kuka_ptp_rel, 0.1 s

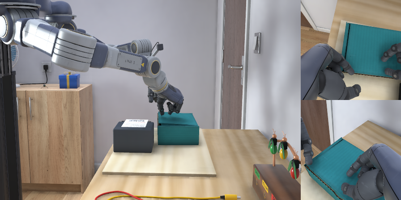R joints 39 77 -102 90 80 -33 40, 519 -11 102, -19 46 -87, 93 38 0, 6, tips 15 32 124, 16 61 125, 6 44 74, -10 40 66, -22 39 59. L joints 47 69 -88 104 65 -71 100, 476 70 124, -17 -67 -73, -77 -37 52, 11, tips 15 -29 124, 15 -65 125, 7 -44 74, -9 -40 66, -21 -39 59. Torso joints 573. Base. Camera 524 -1268 347, -5 99 -16, 100 5 0

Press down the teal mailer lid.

R: PTP_REL {A1 -0.14, A2 -0.61, A3 -0.28, A4 -0.53, A5 -0.22, A6 0.35, A7 -0.39}
R: GRIP(5.3)
L: PTP_REL {A1 -0.98, A2 -0.55, A3 0.76, A4 -1.22, A5 1.86, A6 -1.25, A7 1.99}
